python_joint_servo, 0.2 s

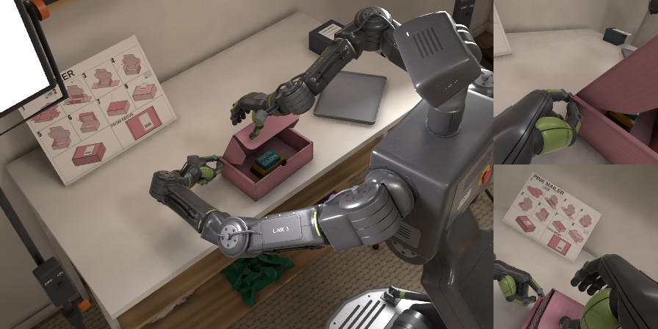R joints 98 11 -97 104 42 -83 107, 519 69 1010, 28 16 -95, 96 -8 27, 46, tips 15 17 124, 21 78 126, 4 78 125, -12 78 121, -27 80 110. L joints 54 23 -39 42 101 -78 -26, 562 135 837, -48 -56 -68, -77 64 1, 0, tips 33 -78 94, 29 -111 121, 6 -40 64, -10 -37 59, -22 -38 54. Torso joints 399. Base. Camera -294 837 2017, 51 -48 -72, -74 -67 -9
right.servo_j([1.710, 0.191, -1.699, 1.814, 0.732, -1.446, 1.859])
right.gripper.move(0.046)
right.move_thumb(0.015, 0.017, 0.124)
right.move_index(0.021, 0.078, 0.126)
right.move_middle(0.004, 0.078, 0.125)
right.move_ring(-0.012, 0.078, 0.121)
right.move_little(-0.027, 0.080, 0.110)
left.servo_j([0.940, 0.406, -0.677, 0.738, 1.759, -1.366, -0.458])
left.gripper.move(0.000)
left.move_thumb(0.033, -0.078, 0.094)
left.move_index(0.029, -0.111, 0.121)
left.move_middle(0.006, -0.040, 0.064)
left.move_ring(-0.010, -0.037, 0.059)
left.move_little(-0.022, -0.038, 0.054)
torso.move(0.399)
base.move(0.000, 0.000, 0.000)

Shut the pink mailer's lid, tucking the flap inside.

right.servo_j([1.665, 0.165, -1.779, 1.898, 0.554, -1.519, 1.980])
right.gripper.move(0.048)
right.move_thumb(0.015, 0.015, 0.124)
right.move_ring(-0.012, 0.079, 0.121)
left.servo_j([0.940, 0.405, -0.677, 0.738, 1.760, -1.367, -0.459])
left.move_thumb(0.033, -0.078, 0.095)
left.move_index(0.029, -0.109, 0.122)
left.move_middle(0.006, -0.040, 0.063)
